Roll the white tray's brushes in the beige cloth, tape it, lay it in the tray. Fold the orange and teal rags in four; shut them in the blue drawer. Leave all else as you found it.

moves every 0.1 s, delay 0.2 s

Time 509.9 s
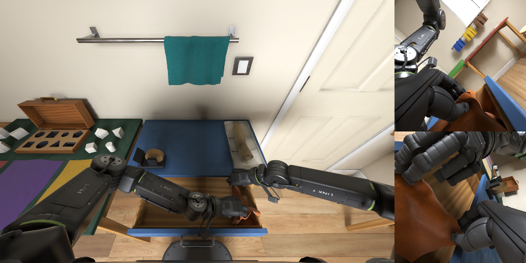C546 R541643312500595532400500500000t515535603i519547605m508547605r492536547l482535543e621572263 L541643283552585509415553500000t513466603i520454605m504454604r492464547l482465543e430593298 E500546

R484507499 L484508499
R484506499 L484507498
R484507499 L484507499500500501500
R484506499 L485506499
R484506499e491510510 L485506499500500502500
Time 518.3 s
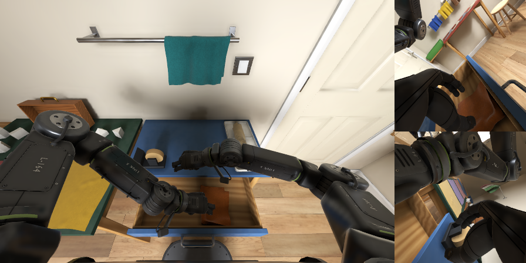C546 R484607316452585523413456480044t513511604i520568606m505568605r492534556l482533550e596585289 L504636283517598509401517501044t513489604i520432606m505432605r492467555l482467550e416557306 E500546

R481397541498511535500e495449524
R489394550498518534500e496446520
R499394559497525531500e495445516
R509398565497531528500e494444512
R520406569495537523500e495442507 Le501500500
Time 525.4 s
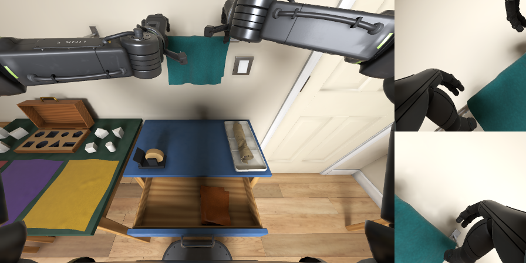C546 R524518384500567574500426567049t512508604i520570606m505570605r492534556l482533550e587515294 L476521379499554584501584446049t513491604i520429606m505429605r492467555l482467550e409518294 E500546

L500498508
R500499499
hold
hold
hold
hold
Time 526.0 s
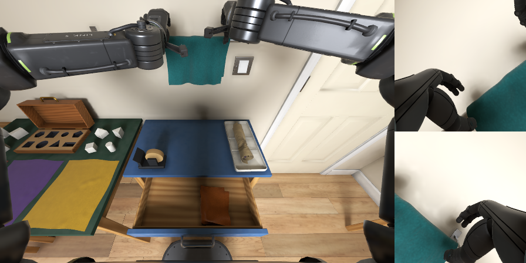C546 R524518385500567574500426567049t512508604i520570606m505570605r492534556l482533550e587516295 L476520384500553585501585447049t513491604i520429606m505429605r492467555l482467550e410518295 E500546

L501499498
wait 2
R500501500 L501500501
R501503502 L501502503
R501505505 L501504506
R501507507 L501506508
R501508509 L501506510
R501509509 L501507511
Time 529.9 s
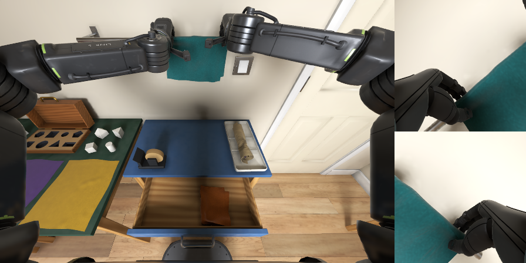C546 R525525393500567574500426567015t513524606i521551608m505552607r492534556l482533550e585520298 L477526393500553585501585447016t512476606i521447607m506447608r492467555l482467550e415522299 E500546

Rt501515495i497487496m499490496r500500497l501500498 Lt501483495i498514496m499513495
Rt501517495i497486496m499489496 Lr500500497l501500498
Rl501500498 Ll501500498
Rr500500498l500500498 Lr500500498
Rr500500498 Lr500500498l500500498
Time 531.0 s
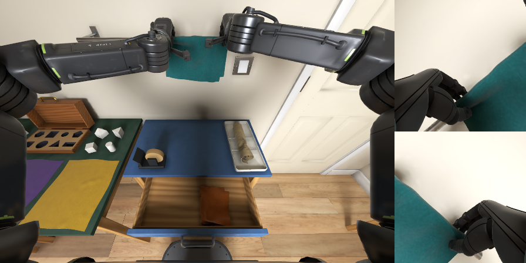C546 R525525393500567574500426567014t512524605i521551607m505552607r492534550l483534545e585520298 L477525393500553585501585447014t513475605i522448607m505448608r492466549l482467544e415522299 E500546

hold
Rr499501499l500501499 Ll500499499
Lr500499499
hold
Rr500501499 Lr500499499
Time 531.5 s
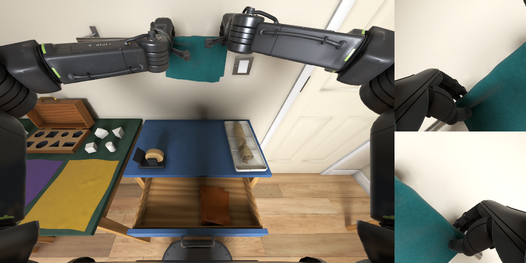C546 R525525393500567574500426567014t512524605i521551607m505552607r492535548l482535543e585520298 L477525393500553585501585447014t513475605i522448607m505448608r491465548l482465543e415522299 E500546

hold
hold
hold
hold
hold
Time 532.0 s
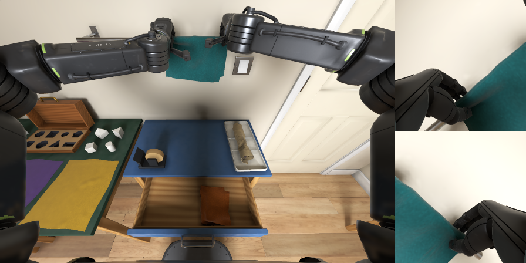C546 R525525393500567574500426567014t512524605i521551607m505552607r492536547l482535543e585520298 L477525393500553585501585447014t513475605i522448607m505448608r492464547l482465543e415522299 E500546

hold
R500500498 L501501498
R500500497 L501500497
R500499496 L501500496
R500498495 L501499495
hold
R500497494 L501498494e501497499
L500498493
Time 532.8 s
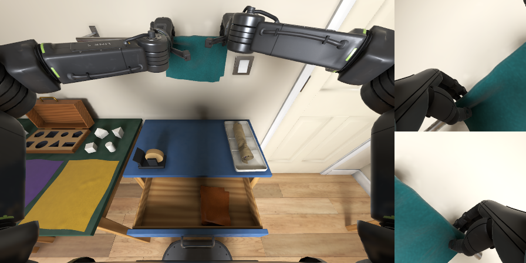C546 R525525392500567574500426567014t512524605i521551608m505552607r492536547l482535543e585519297 L477525392500553585501585447014t512475605i522448607m505448608r492464547l482465543e415522299 E500546

R500496493
L501497493
R500495492 L501497492
hold
R500495492 L501496492
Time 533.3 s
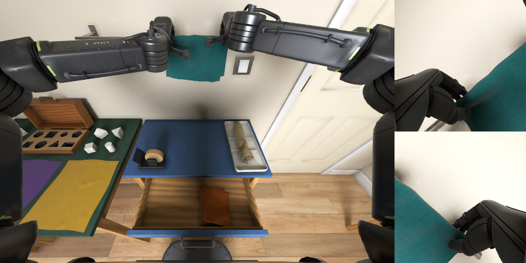C546 R525525391500568574501426568014t512524605i521551608m505552607r492536547l482535543e586519296 L477525391500553585501585447014t512474605i522447607m505448608r492464547l482465543e414521297 E500546

L501496491
R500496493
R500497494 L500497492
R500499496 L500498494
Lt501491497
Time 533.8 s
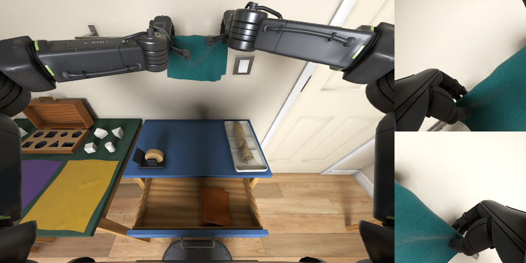C546 R525523390500567574501426567001t513533603i520547607m505546604r492536547l482535543e586518297 L477523390500553585501585447005t512469604i522451607m505451607r492464547l482465543e414520298 E500546

R499502504
R499501501
R500501501 L499502502
Ri498492497 Lt502491497
R500500501 Li498506498
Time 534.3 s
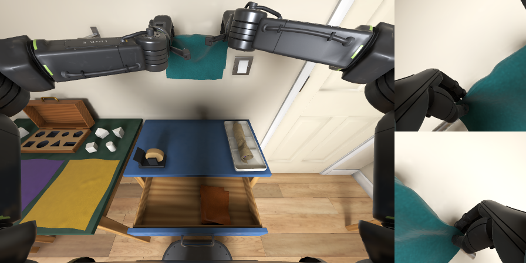C545 R525523391500567574500426567000t512533603i520544606m505546604r492536547l482535543e586519298 L477523390500553585501585447000t512468603i521456605m505455605r492464547l482465543e414520299 E500546

hold
R500500500 L499502502
L499501501
hold
hold
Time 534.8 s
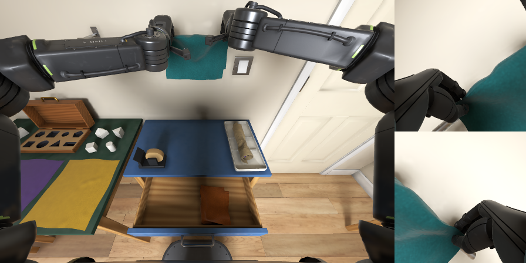C545 R525523391500567574500426567000t512533603i520544606m505546604r492536547l482535543e586519298 L477523390500553585500585447000t512468603i520456605m505455605r492464547l482465543e414520299 E500546

R500500499
L499501501
hold
hold
hold
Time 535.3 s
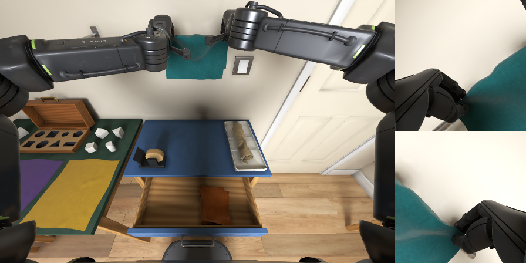C546 R525523390500567574500426567000t512533603i520544606m505546604r492536547l482535543e586518298 L477523390500553585500585447000t512468603i520456605m505455605r492464547l482465543e414520299 E500546

hold
hold
hold
R500500500m500495498
R500500501
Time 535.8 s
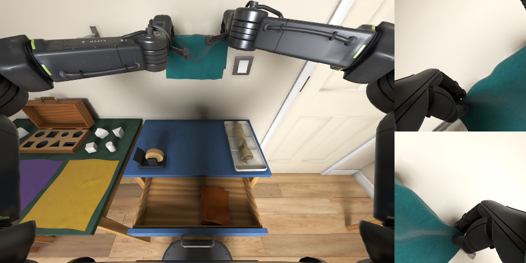C546 R525523390500567574500426567000t512533603i520544606m505546604r492536547l482535543e586518297 L477523390500553585500585447000t512468603i520456605m505455605r492464547l482465543e413520298 E500546

hold
hold
hold
hold
hold
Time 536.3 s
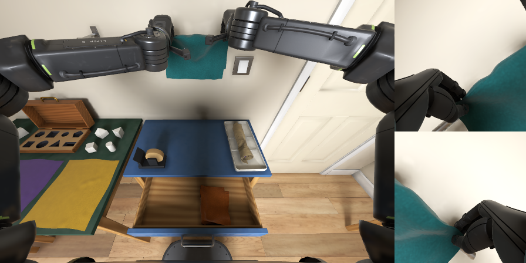C546 R525523390500567574500426567000t512533603i520544606m505545605r492536547l482535543e586518298 L477523390500553585500585447000t512468603i520456605m505455605r492464547l482465543e413520298 E500546

Rt502509497
Rt502515494i497489495m499492496 Lt503484494i497509496m500509496
Rt503522489i496486493m499489494 Lt504478490i497513494m499512493
Lt504477489i497513494
Li496513494m498512493
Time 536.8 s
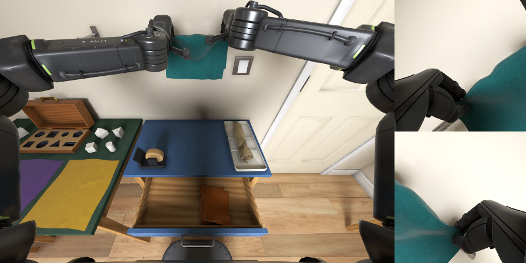C546 R525523390500567574500426567000t512533603i520544606m505545605r492536547l482535543e586519298 L477523390500553585500585447000t512468603i520456605m506456605r492464547l482465543e413520299 E500546

Rt503523489i493489495 Lt503476489i493510496
Li494510496
Ri494487495 L499500500i496510495
Ri497485493m500489494 Li498512494
Ri498484493m500488494
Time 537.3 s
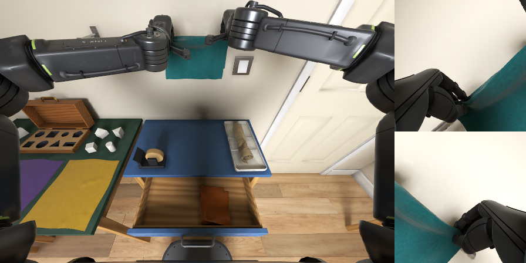C546 R525523390500567574500426567000t511534603i518544606m505545605r492536547l482535543e586518298 L477523390500553585500585447000t510467603i519458605m501458604r492464547l482465543e413520299 E500546

R500499499t504523489 L500499499i495509496
R500498498 L499497499i497511495
R500496497501500500500t503524489 L499495498499500500500
R500493496 L499492497i499513494
R500491494502500500500 L500490495498500500500
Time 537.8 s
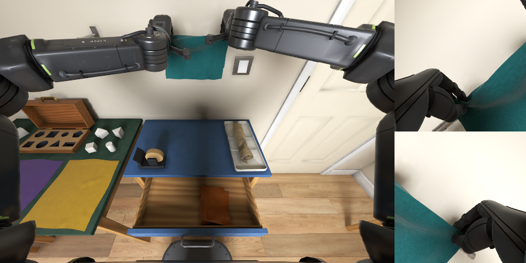C546 R525522390500567574500426567000t513533603i522543606m504545605r492536547l482535543e586518297 L477523389500553585500585447000t509466603i516457605m501458604r492464547l482465543e413520298 E500546

R500489493m500488493 L500488493498500500500
R500489492 L501488493498500500500
R500489493501500500500e500494497 L500488494498500500500
R500490494e500494497 L500489495
R500491495502500500500e500495498 L500490495498500500500
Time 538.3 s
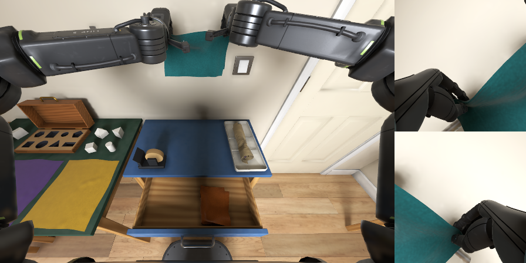C546 R525519388500566575500425566000t513533604i522543606m502543605r492536547l482535543e587517296 L477519387500556583501583444000t510466603i519458605m501458604r492464547l482465543e413517296 E500546

R500493495 L500492495
R500495496 L500494496
R500496497
hold
hold
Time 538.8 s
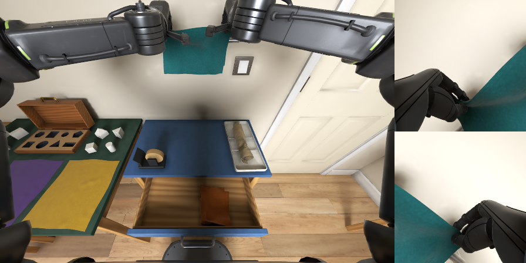C546 R525516386500565576500424565000t513533604i522543606m502543604r492536547l482535543e587515295 L477516386500557582500582443000t510466603i519458605m501458604r492464547l482465543e413516295 E500546

L500499499
hold
hold
hold
hold
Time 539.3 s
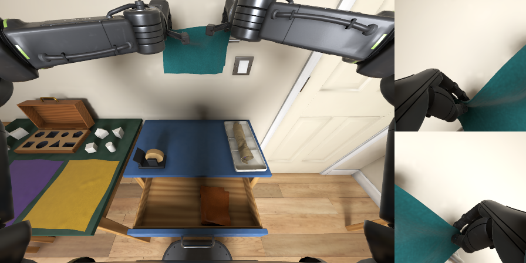C546 R524516386500565576500424565000t513533604i522543606m502543604r492536547l482535543e587515295 L477516386500557582500582443000t510466603i519458605m501458604r492464547l482465543e413516295 E500546

R501499497
hold
hold
hold
hold
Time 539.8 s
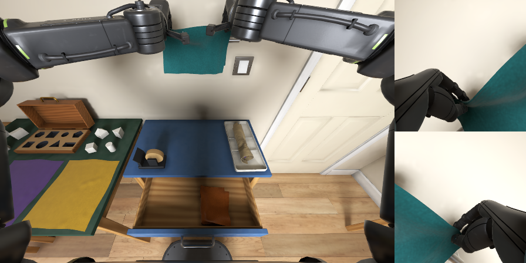C546 R525516386500565576500424565000t513533604i522543606m502543604r492536547l482535543e587515294 L477516386500557582500582443000t510466603i519458605m501458604r492464547l482465543e413516295 E500546

hold
hold
hold
hold
hold
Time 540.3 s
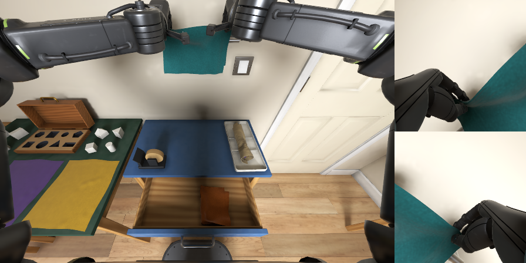C546 R525516386500565576500424565000t513533604i522543606m502543604r492536547l482535543e587515294 L477516386500557582500582443000t510466603i519458605m501458604r492464547l482465543e413516295 E500546

R500496498501500500500 L500496497
R500493497502500500500 L500493496
R500488495503500500500 L500488495e502493496
R500485492503500500500 L500485493
R500483491504500500500 L500482491
R500482490504500500500 L500481490
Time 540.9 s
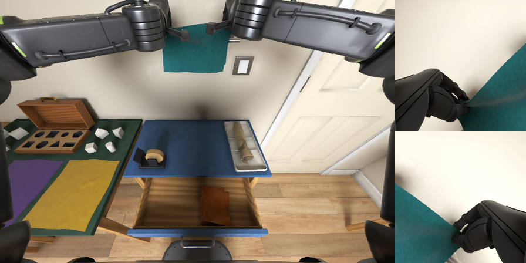C546 R525513385500563578500422563000t513533604i522543606m502543604r492536547l482535543e588514294 L477513385500557582500582443000t510466603i519458605m501458604r492464547l482465543e413514294 E500546

R500482489504500500500 L500481489
R500482488504500500500 L500482488
R500483487504500500500e502492494 L500482487
R500483486503500500500 L500482486501500500500
R500483485503500500500 L500483485502500500500
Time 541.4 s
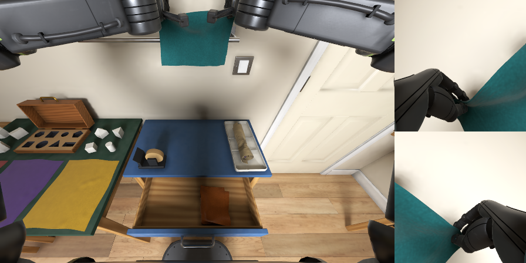C546 R525505381500558582500418558000t513533604i522543606m502543604r492536547l482535543e589512292 L477505381500557582501582443000t510466603i519458605m501458604r492464547l482465543e413510292 E500546

R500484484503500500500 L500484485502500500500
R500485484503500500500 L500485484503500500500
R500486483 L500486483503500500500e497493492
R500489482502500500500 L500488481503500500500
R500492480 L500492480
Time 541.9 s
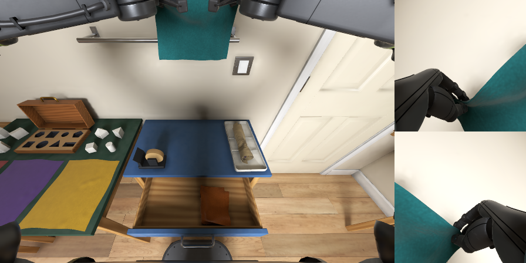C546 R525498375500554584500416554000t513533604i522543606m502543604r492536547l482535543e590509289 L477498375500555584500584445000t510466603i519458605m501458604r492464547l482465543e411508289 E500546

R500496479 L500496479
R500500478 L501500479
R500504479 L501504479
R500506480e506498494 L500506480
R500507482 L500507482
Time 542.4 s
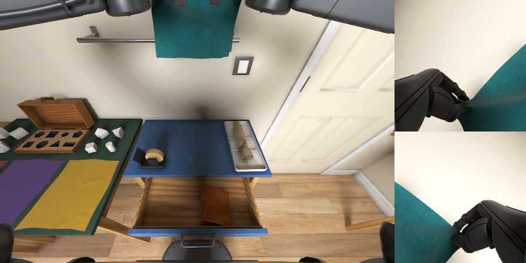C546 R525497367500553585500415553000t513533604i522543606m502543604r492536547l482535543e593509286 L477497367500553585501585447000t510466603i519458605m501458604r492464547l482465543e409506286 E500546

R500507485 L500507485
R500506489 L500506489
R500504493 L500505493
hold
hold
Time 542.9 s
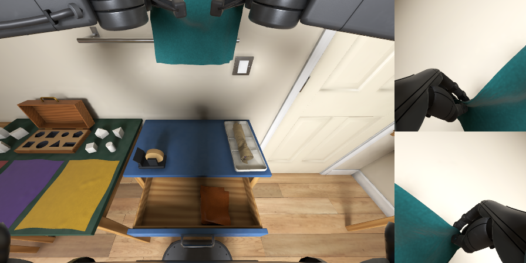C546 R525500361500553585500415553000t513533604i522543606m502543604r492536547l482535543e595509284 L477500361500553585501585447000t510466603i519458605m501458604r492464547l482465543e407507285 E500546

hold
hold
hold
hold
hold
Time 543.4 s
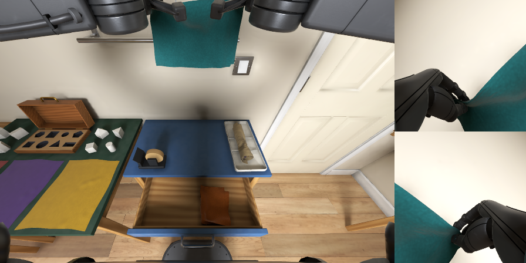C546 R525500361500554584500416554000t513533604i522543606m502543604r492536547l482535543e595509284 L477501361500553585501585447000t510466603i519458605m501458604r492464547l482465543e407507284 E500546

hold
hold
hold
hold
hold
